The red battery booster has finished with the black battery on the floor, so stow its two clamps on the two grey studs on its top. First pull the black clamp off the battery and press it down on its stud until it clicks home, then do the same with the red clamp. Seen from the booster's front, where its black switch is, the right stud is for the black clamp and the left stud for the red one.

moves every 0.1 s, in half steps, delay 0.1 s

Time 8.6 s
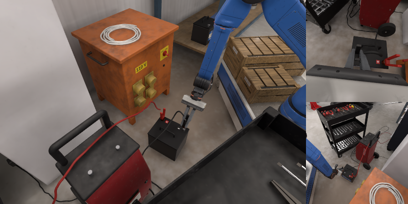C549 R542720396467579448416500554017

R475458482
R459434467
R450422459500502500500
R443414452500504500500
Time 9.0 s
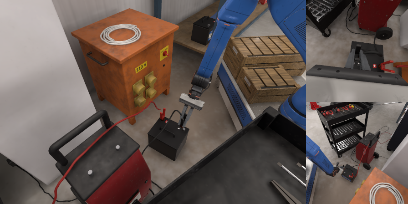C549 R538714393467579448416500554017

R437414449499508501500
R435414446499510501500
R433416447499514501500
R434414449500514500500
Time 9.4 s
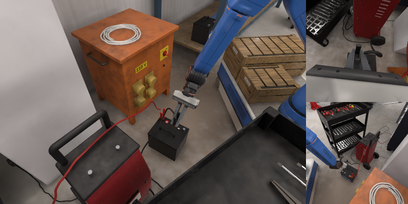C549 R524695381464579450419500559017

R434414452501516501500
R434410452500518503500
R434410454499518501500
R437408457499516501500
